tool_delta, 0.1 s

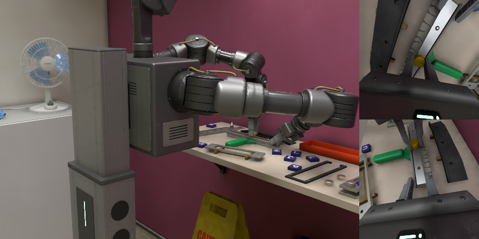R 373 437 1553, -48 64 59, 77 -1 64, 30. L 301 429 1647, 0 100 0, -59 -1 -81, 26. Base. Camera 468, 0 22 98, 100 0 0

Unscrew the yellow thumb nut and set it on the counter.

R498500501500500501499 L500500500499500441475 B500500500
